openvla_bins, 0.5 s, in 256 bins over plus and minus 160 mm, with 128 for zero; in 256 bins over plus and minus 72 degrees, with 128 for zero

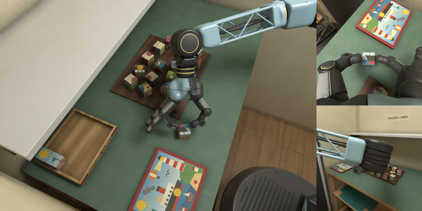R 92 74 758, 3 95 31, -99 6 -8, 38, tips 0 -32 157, 30 124 157, 0 29 160, -30 123 159. Camera 738, 1 -54 -84

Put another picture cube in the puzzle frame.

127 135 141 128 127 126 59 128 130 129 128 128 128 128 127 128 128 128 128
